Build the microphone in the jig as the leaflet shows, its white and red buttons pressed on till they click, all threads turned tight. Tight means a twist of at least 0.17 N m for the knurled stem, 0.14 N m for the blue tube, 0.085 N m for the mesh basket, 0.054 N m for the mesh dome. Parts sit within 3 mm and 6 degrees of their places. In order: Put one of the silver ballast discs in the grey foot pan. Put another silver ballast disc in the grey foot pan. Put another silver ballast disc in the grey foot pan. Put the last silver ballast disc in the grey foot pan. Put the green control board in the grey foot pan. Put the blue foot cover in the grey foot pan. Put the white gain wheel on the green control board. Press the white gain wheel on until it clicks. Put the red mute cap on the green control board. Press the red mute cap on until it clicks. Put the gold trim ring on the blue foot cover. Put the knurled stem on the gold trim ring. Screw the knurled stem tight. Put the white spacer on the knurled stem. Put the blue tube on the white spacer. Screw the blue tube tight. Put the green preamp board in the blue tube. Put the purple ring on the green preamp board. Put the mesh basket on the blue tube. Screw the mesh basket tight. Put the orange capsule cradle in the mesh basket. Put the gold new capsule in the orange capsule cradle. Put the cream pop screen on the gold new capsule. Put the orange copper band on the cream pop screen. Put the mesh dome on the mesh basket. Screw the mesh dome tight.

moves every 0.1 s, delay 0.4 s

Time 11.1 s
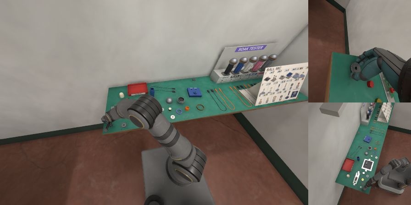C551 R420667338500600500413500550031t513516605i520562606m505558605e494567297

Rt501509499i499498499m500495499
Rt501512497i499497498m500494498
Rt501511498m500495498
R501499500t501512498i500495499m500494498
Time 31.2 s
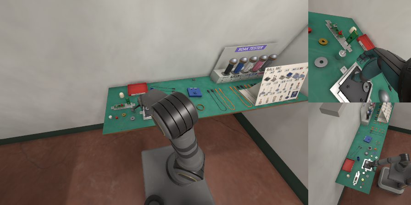C551 R473648360501600499455501589044t512511605i520568605m505568605e515550286

R489523492499491502500
R495517496
R499510498
hold
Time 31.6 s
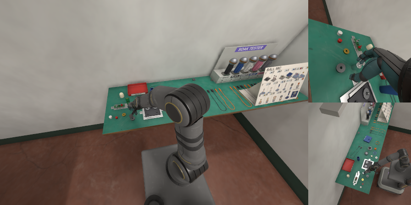C551 R462652352501600501427500568044t512511605i520568605m505568605e522551296

hold
hold
hold
hold
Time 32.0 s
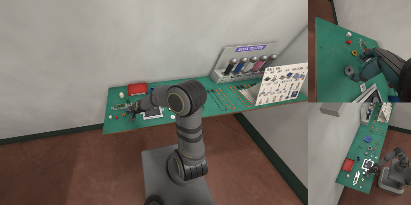C551 R460658350499600500423500564044t512511605i520568605m505568605e523554301

hold
R500505501
R500512501500500499500
R500517501
R500519500
R500516500
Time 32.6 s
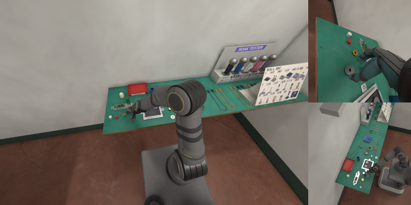C551 R460659350499600500423500564044t512511605i520568605m505568605e523554302

R500512500
R501506501
hold
hold
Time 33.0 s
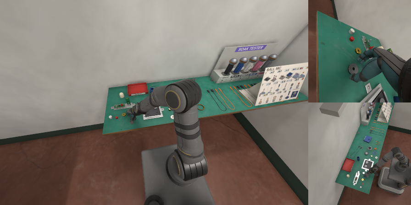C551 R460665350500600500423501564044t512511605i520568605m505568605e522557306

hold
Rt500504499i500495500m500495500
hold
Rt500505500
Rt500504500i500495500m500495500
Ri500495500m500496500
